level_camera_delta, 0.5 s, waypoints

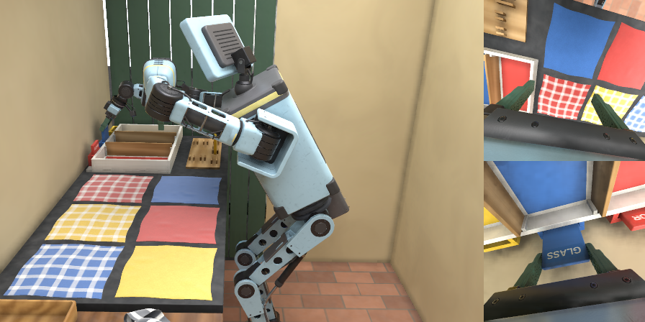R -623 642 2058, -54 84 -1, 2 0 -100, 79. L -284 503 1679, 0 100 0, 1 0 -100, 110. Base. Camera 1569, 1 36 93, 100 -3 0

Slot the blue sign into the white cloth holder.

R500513499500500500490 L500500500 B500500500
